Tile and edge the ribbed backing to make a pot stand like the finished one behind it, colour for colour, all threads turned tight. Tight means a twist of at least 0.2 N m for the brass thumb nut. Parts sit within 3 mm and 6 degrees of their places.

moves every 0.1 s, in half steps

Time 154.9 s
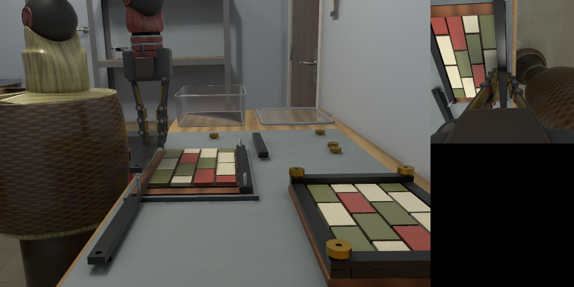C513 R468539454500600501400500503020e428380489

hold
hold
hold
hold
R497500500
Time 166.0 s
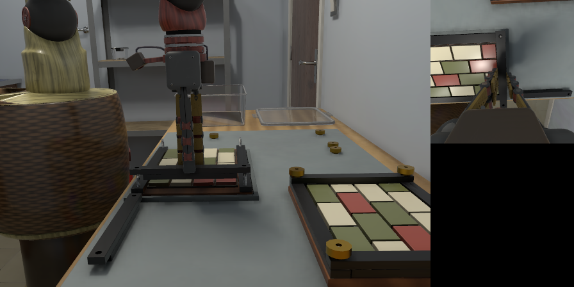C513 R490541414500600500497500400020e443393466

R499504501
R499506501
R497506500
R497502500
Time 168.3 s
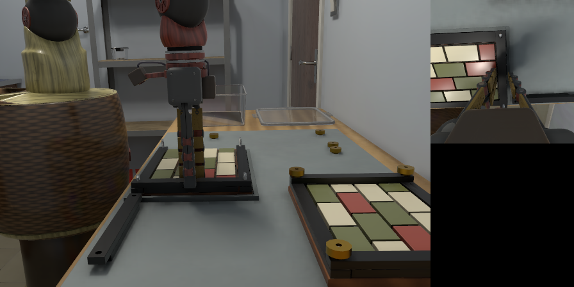C513 R490547414500600500497500400029e445396463

R499480501
R497464500501502499507
R493456496501514499500
R487462490500528500500
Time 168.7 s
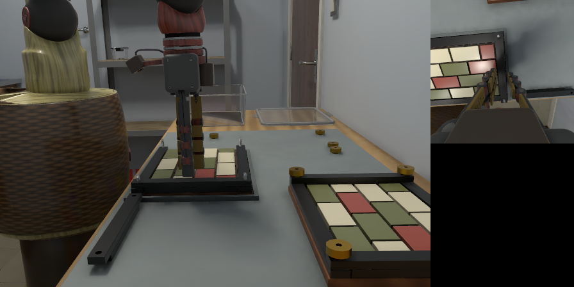C513 R490541413500600500491500400029e443393465

R482472481500534500500
R479478475500536500500
R478484474500538500500
R477484472500538500500
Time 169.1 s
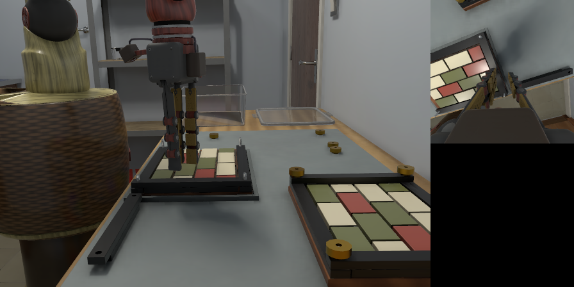C513 R486537408500600500465500406032e440392464

R475488474500538500500
R475490474500538500500
R474492473500538500500
R475492471500538500500
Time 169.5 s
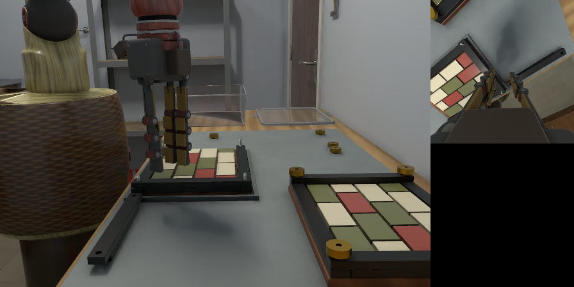C513 R482536403500600500444500417036e437392462

R475494471500538500500
R477496472500538500500
R475496474500538500500
R474498473500536500500
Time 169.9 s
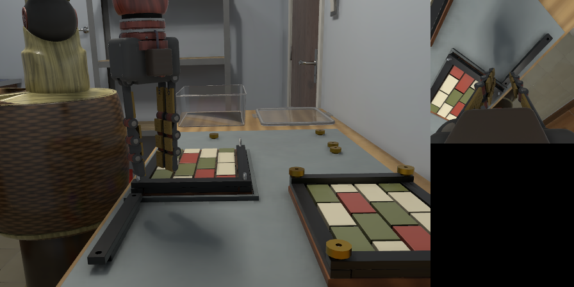C513 R477535396500600501421501438036e435392459

R474500473500536500500
R475500471499538501500
R477500472499538501500
R477502472499538499500
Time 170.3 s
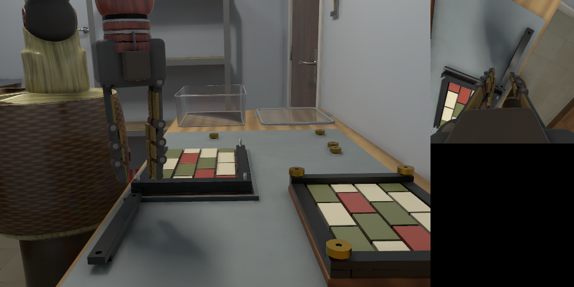C513 R472536390500600500408500461036e433394456

R475506474499538499500
R475508474500538500500
R477510475500536500500
R478514477500536500500
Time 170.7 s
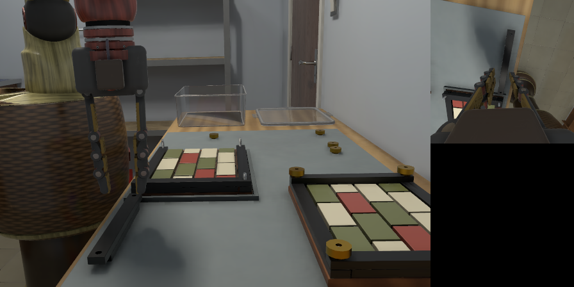C513 R468539384500600500401500487036e432396452

R483520484500532500500
R488522489500526500500
R493518496499516499500
R497510500
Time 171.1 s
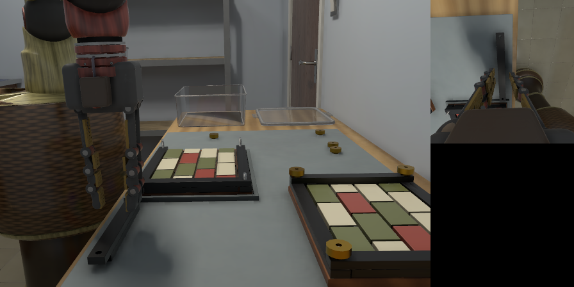C513 R466543382500600500400500503036e432399448

R497502503
R499500501
hold
hold
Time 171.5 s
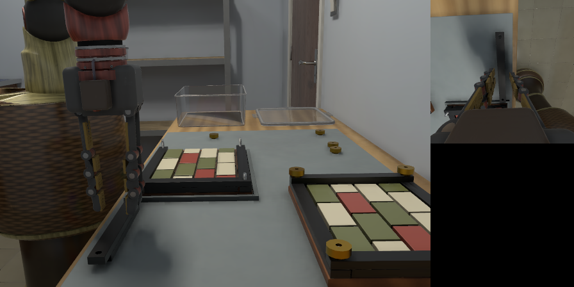C513 R466544382500600500400500503036e432400448

hold
hold
R500504500
R501514499
R500522500
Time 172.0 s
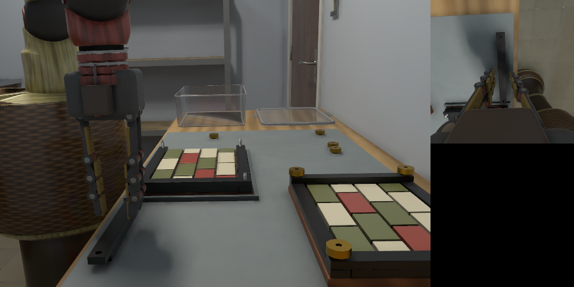C513 R467546382500600500400500503036e432401447

R499520501
R497514503
R499506501
R499502501
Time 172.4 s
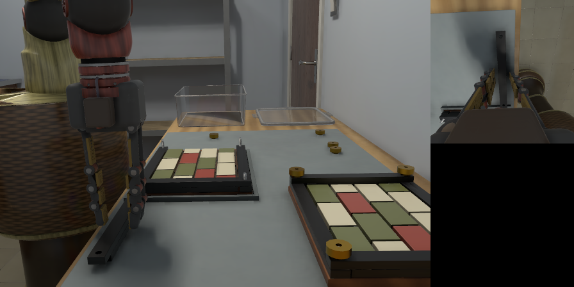C513 R467549382500600500400500503036e433403446

hold
hold
R497496500500500500476
hold
hold
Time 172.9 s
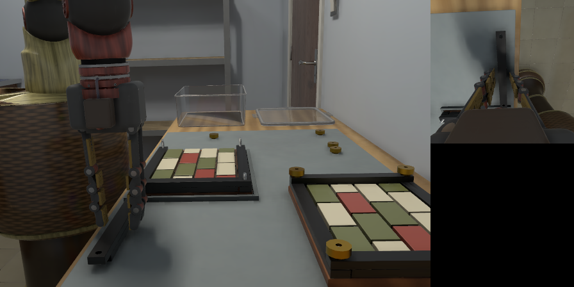C513 R467550382500600500400500503035e433403445

hold
hold
hold
hold
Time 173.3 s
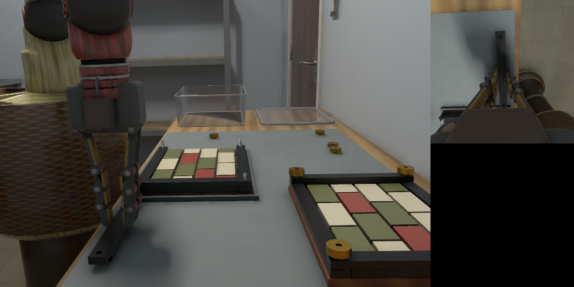C513 R467550382500600500400500503020e433403445

hold
hold
hold
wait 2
R497476503
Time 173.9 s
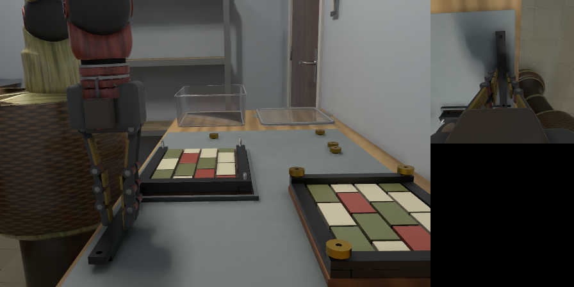C513 R467550382500600500400500503020e433403445

R497456506500498500500
R504438523500488500500
R508436544500476500500
R516446565500466500490
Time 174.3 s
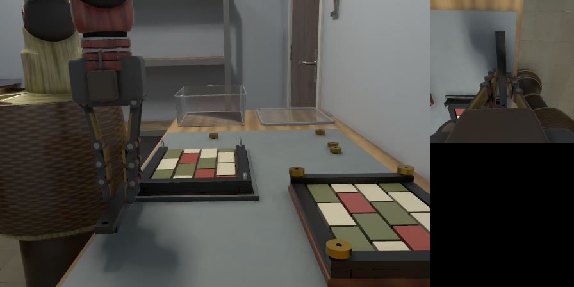C513 R468540386500600500400500494020e432396452

R519462579501462501500
R521476586501462501500
R522480587500460500500
R521484588500460500500
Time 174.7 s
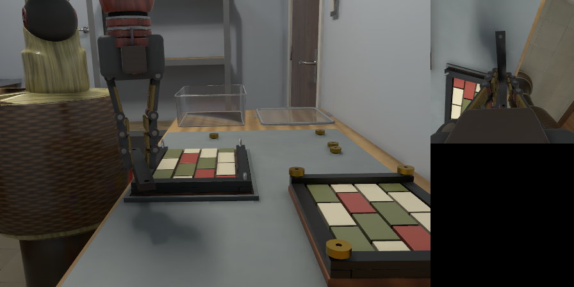C513 R472534402500600499405500468020e432389463

R520488590503460500500
R521488588503462500500
R523490590501462499500
R521492591500460500500
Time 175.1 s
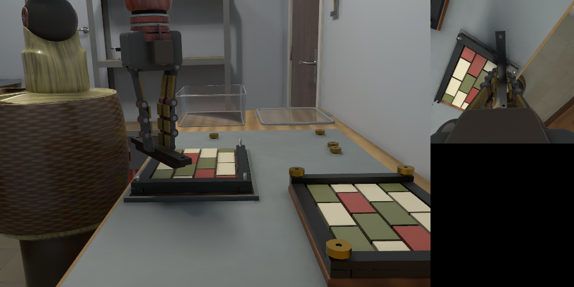C513 R477532420500600499418500443020e432384474

R521494591500460500500
R523494590503460500500
R523494590503462500500
R521498588501462499500
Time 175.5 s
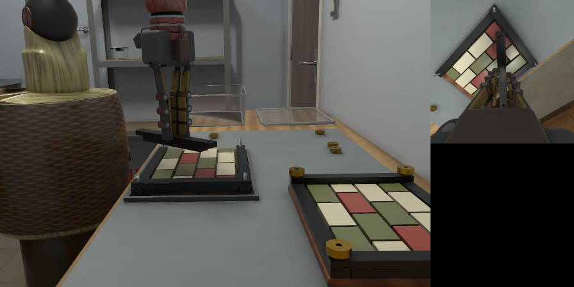C513 R481532437500600499435499424020e433381483

R520500590501462499500
R521500591503460500500
R523500590503460500500
R524504588501460499500
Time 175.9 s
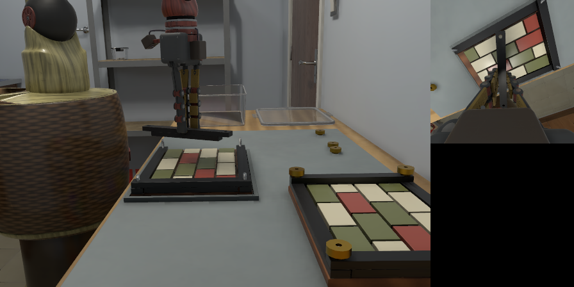C513 R486532457499600500461499408020e433379492

R521506588501462499500
R520510590501462499500
R521514583501462499500
R515520563501470499500
